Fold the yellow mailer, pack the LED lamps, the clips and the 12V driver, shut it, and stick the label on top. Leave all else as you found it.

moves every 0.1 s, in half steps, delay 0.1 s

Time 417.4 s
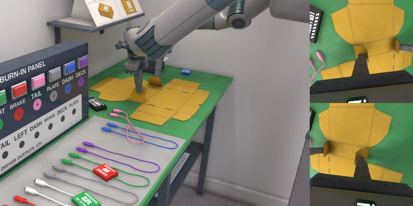C524 R513650647488595472538531587000e596564633 L496650609512595528538469587000e508566509

R487542468 L513544528
R493538477 L510540519
R498524486 L505524509
R503504494 L504504500
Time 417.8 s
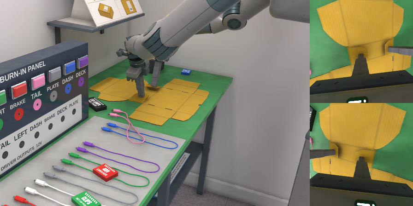C524 R511657643487594469538534586000e591564629 L497657613514594531537466586000e512567514

R510462503504500500500 L503464488498500502500
R523426511506500497500 L505426474494500503500e461484468
R551410512513500495500 L521410454489500505500e453484449
R580420505515500494500 L548420435485500506500
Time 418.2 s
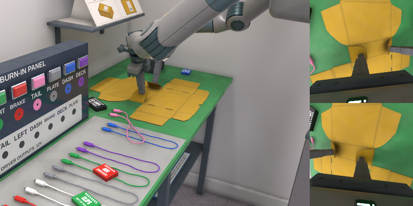C524 R512650645488595471538531587000e597565631 L498650611512595529538469587000e510567511

R606450502515500494500 L568450415483500506500
R618472505515500492500 L573474406483500506500
R621502514515500492500e606510528 L570502399481500506500
R619520517517500492500 L564520396481500506500
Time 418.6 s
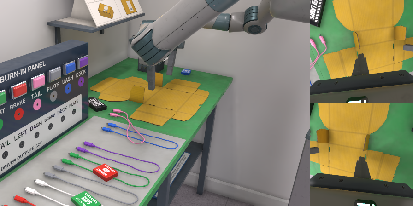C524 R531641646491598482539520590000e617569638 L509641597508598520539479590000e505567500

R616532521517498492500 L562534394481500508500
R616536521517498490500 L562536394481500508500e509524453
R616536521517500490500 L562536396481500506500
R617538519515500492500 L560538398481500506500
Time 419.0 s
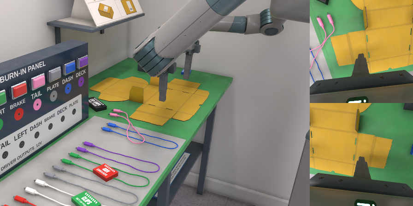C524 R554648651497600494539507592000e640571642 L522648576502600507539493592000e507573487

R609548518513500493500 L557550406485500504500
R595556513 L552560417490500503500
R562544507504500498500 L534546443
hold
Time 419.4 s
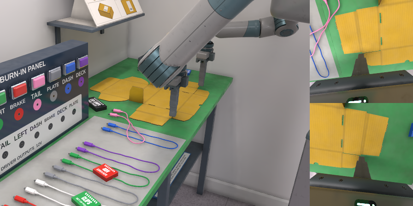C524 R571657654500600499540501592000e653571642 L531657562500600500539500592000e511578479

hold
hold
R500498498
hold
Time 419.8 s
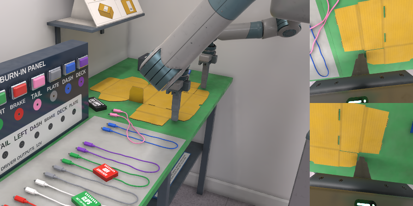C524 R572658654500600500540500592000e654571642 L531658561500600500539500592000e512579479

hold
hold
R500496496 L500498496
R500496496
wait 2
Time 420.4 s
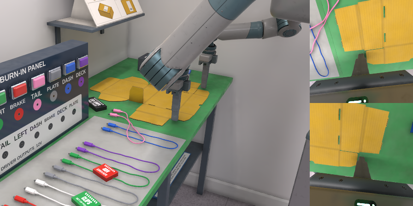C524 R572657654500600500540500592000e654571642 L531658561500600500539500592000e512579479

R503508494 L506508501
R503516492 L511518505
R500518486 L513518511
R496508483 L511508513
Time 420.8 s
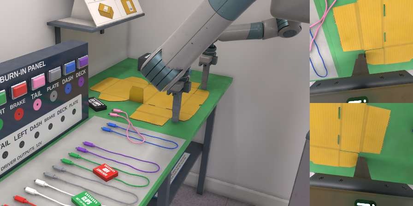C524 R572659653500600500540500592000e654571641 L532660562500600500539500592000e513579479

R496502485 L509504513
R495498487 L507502511
R497486492 L505488507
R497470490 L505472507e489490507
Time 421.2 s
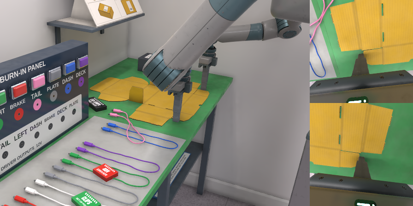C524 R572659652500600501540499592000e654572641 L533660563500600499539501592000e514580482

R496454485 L507456511
R492446479 L508446515
R489446473 L512446521
R489454473 L512452521
